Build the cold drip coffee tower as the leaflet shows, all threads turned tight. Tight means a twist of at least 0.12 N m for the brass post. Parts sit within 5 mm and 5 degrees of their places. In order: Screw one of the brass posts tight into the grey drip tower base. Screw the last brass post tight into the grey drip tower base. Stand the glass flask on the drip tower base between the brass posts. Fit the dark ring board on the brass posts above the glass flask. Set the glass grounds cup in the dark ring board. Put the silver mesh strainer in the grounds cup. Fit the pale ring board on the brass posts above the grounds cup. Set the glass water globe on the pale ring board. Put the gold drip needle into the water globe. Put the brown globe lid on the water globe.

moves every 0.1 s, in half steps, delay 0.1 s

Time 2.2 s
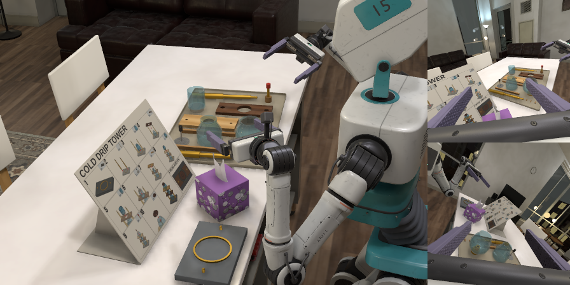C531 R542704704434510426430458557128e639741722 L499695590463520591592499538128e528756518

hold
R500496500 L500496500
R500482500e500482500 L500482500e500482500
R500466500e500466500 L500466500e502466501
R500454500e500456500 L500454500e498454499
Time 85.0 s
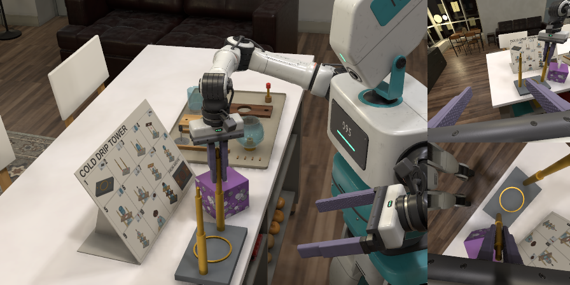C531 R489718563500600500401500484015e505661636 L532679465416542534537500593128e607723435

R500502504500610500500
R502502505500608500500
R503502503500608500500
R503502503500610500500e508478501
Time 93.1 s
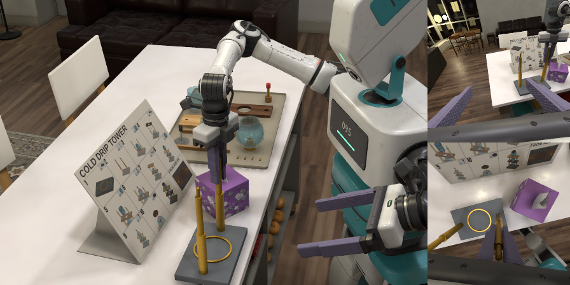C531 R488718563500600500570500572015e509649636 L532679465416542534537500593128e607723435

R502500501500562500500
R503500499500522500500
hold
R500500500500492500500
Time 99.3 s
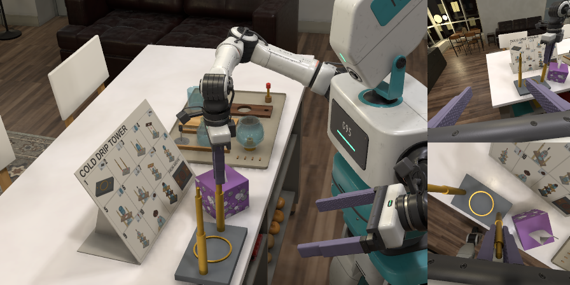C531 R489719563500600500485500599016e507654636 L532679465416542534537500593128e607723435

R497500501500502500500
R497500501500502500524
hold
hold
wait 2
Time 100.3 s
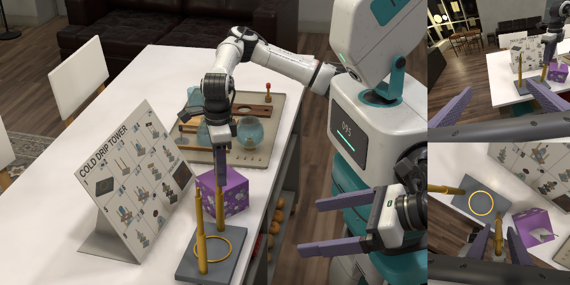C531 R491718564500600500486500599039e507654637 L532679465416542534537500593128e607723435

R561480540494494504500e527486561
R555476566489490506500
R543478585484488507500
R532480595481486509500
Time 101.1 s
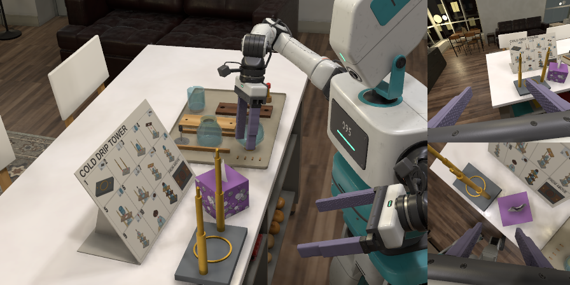C531 R507709596486596476470519594079e532664679 L532679465416542534537500593128e607724435

R465500605486502529500
R455506603490506528500
R454512602497510527500e605566519
R455516605500516526500e595560507
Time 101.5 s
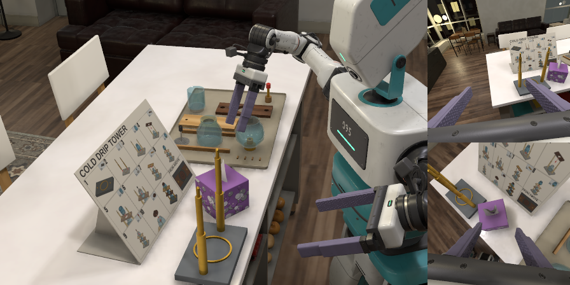C531 R500710619465588467468521592079e562682694 L532679465416542534537500593128e607724435

R458520606501518524500e590556498
R466524609504520521500e581550492
R472524610507520520500e577544486
R480526611509522519500e577540482
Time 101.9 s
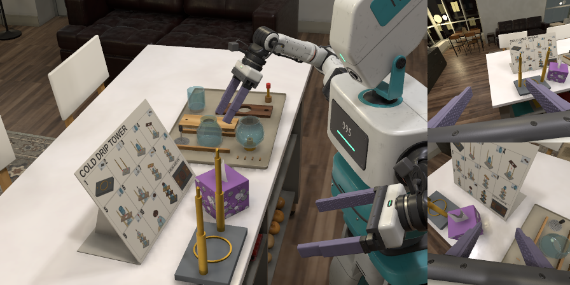C531 R491714643447581474477516596079e582695694 L532679465416542534537500593128e607723435

R489528610509524519500e577538476
R497530611510526517500e574536472
R504530612511526515500e567532469
R509532605510524513500e559532468
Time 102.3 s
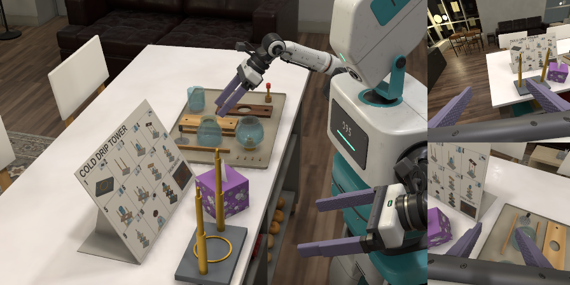C531 R489721667433574491493507600079e599703689 L532679465416542534537500593128e607723435

R510534595511524511500e547526470
R504536573508518508500e531518478
R495538539505510504500e513512488
R491530516
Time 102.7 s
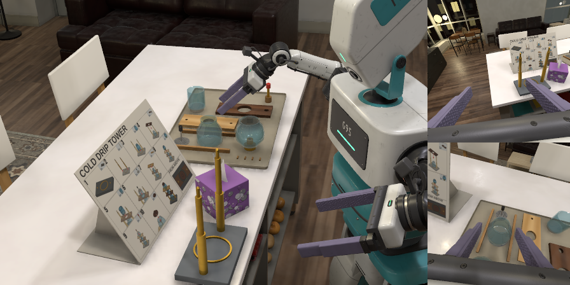C531 R490729686427569505508501600079e609709683 L532679465416542534537500593128e607723435

R494514504
hold
hold
hold
R484516502
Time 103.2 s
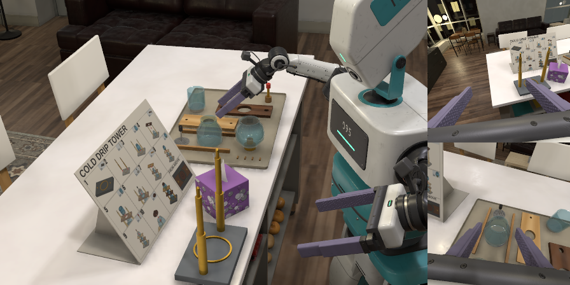C531 R489731687427568507509500600079e609710682 L532679465416542534537500593128e607723435

R468532504
R463538506
R463538506e470506509
R468532504
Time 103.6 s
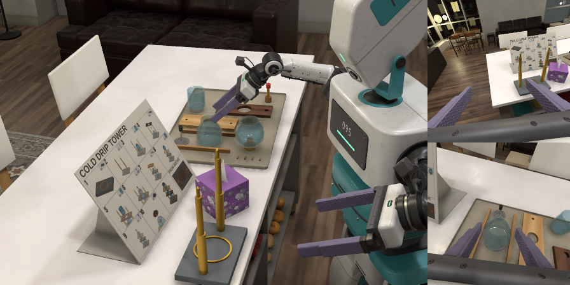C531 R484737688427568506509500600079e606709684 L532679465416542534537500593128e607723435

R475524503
R487514501
hold
hold
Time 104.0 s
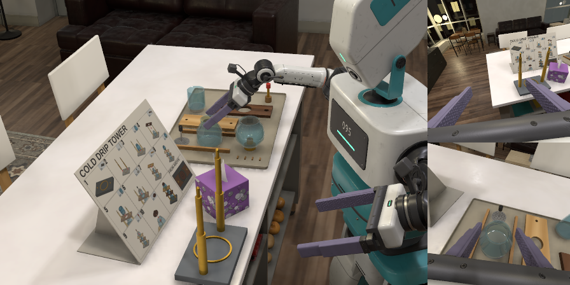C531 R478743688427568506509500600079e601710686 L532679465416542534537500593128e607723435

R502500501500500500495
hold
R500500500
R500500500500500500495
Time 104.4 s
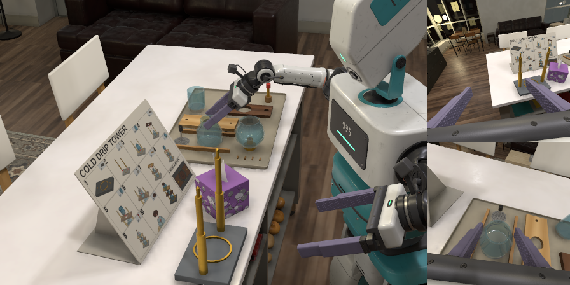C531 R478743688427568507509500600074e601710686 L532679465416542534537500593128e607723435

hold
R500500500500500500495
hold
R500500500500500500495
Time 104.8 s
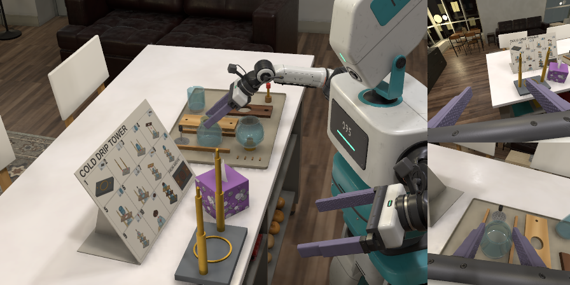C531 R478743688427568507509500600064e601710686 L532679465416542534537500593128e607723435

hold
R500500500500500500495
hold
R500502500500500500495
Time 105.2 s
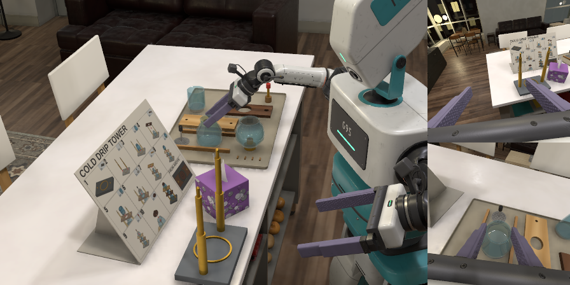C531 R478742688427568507509500600058e601710686 L532679465416542534537500593128e607723435

R500500500
R500486500500500500495
R500470500
R499456497
R499452497e489494506
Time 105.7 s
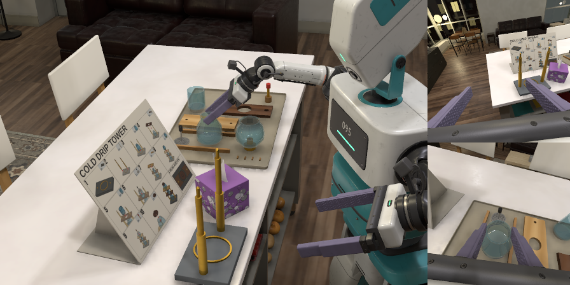C531 R478738688427568506509500600057e601709686 L532679465416542534537500593128e607723435

R500458500e490498504
R499468502
R500482500
R500494500
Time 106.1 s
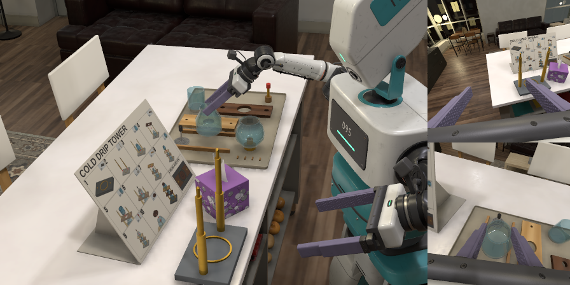C531 R478730688427568506509500600057e599707687 L532679465416542534537500593128e607723435

hold
hold
R495482485500498500500
R490462466500496500500
R485444448500492500500e466484514
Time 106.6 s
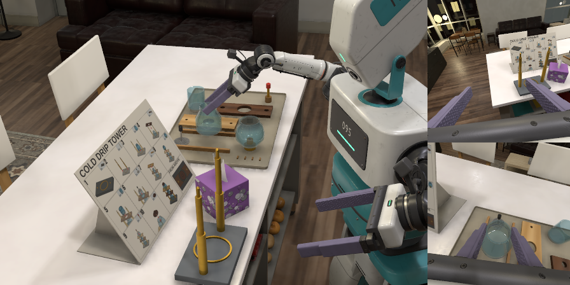C531 R478729687427568506508500600057e598707688 L532679465416542534537500593128e607723435

R483432437500490500500e452480517
R481424430500490500500e444472520
R479422424500490500500e436466519
R477420424499488502500
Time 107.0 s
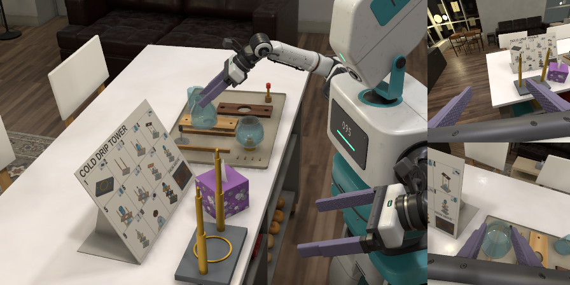C531 R474715674427569501502500600057e588702692 L532679465416542534537500593128e607724435

R476422423499488502500
R476426423500488500500
R474428420500488500500
R474430416499488502500
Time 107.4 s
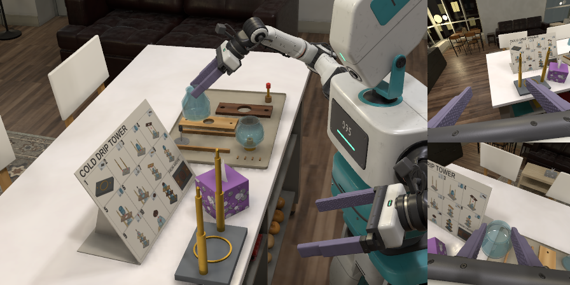C531 R469698657428569495493500600057e572691694 L532679465416542534537500593128e607723435

R473434413499488502500
R472440411499490502500
R471446408499490502500
R472454404501490503500
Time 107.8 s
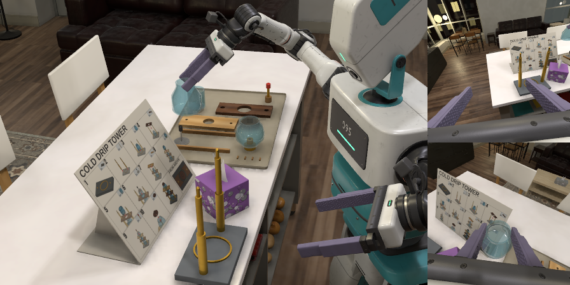C531 R463683637428569489485500599057e555677692 L532679465416542534537500593128e607723435

R474460401499490502500e437438463
R477468398500490500500e443438459
R480474397499492502500
R486486393499492502500
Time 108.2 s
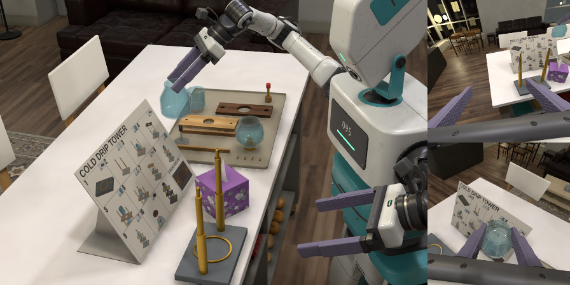C531 R458675618429568484478500598057e540663683 L532679465416542534537500593128e607723435

R491494390500492500500
R497504391500494500500
R505514394499496502500e457464441
R513522395499496502500e462468441
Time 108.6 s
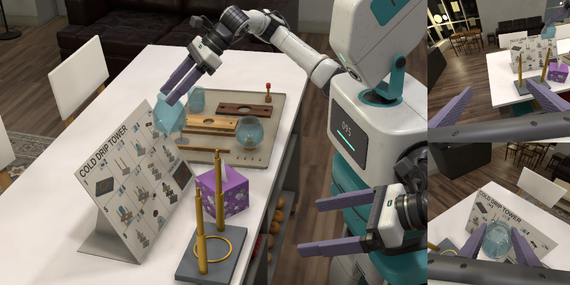C531 R456673591430569480472500596057e527653670 L532679465416542534537500593128e607723435

R520528398499496502500e463472437
R529538404
R536544409500498500500
R541550415
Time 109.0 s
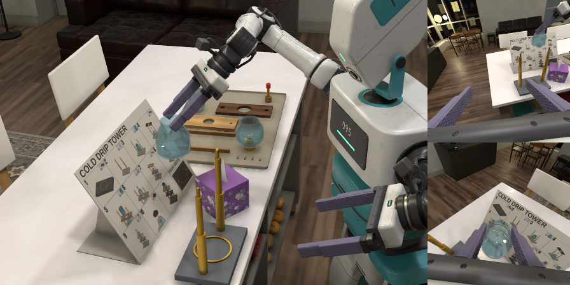C531 R460680569430568479471500596057e519647656 L532679465416542534537500593128e607723435

R548554420498498499504
R555560430498500499500e476492432
R560564438e480492429
R563568446500502500500e480498427
